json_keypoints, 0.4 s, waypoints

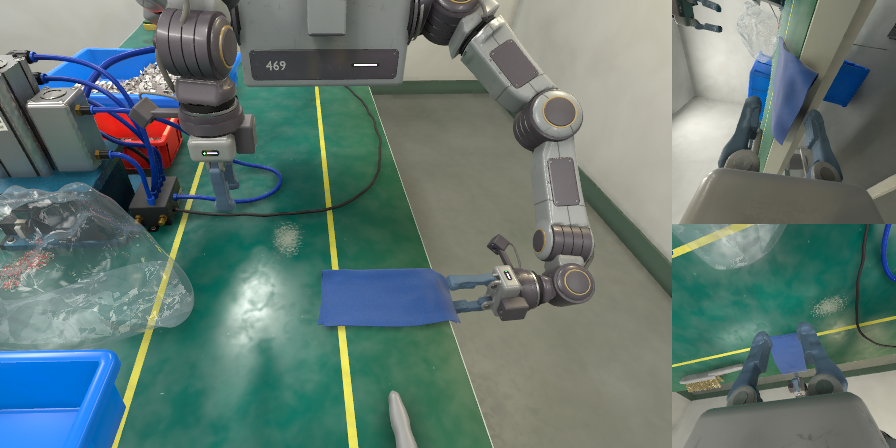R 382 -146 184, 0 0 -100, -100 1 0, 29. L 429 181 0, -1 -100 -7, 1 7 -100, 48. Base. Camera 805 -46 494, -75 8 -66, 8 100 2
{"right": {"points": [382.5, -145.6, 304.3, 407.0, -145.9, 184.3, 357.8, -145.3, 184.3]}, "left": {"points": [429.3, 300.4, 8.5, 428.9, 183.0, -33.9, 428.5, 178.3, 34.2]}, "base": [0.0, 0.0, 0.000]}

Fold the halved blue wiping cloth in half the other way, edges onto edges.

{"right": {"points": [382.7, -145.3, 304.3, 407.2, -145.6, 184.3, 358.0, -145.0, 184.3]}, "left": {"points": [429.4, 297.8, 9.4, 428.8, 179.1, -13.1, 428.6, 177.1, 15.1]}, "base": [-0.1, 0.0, 0.000]}
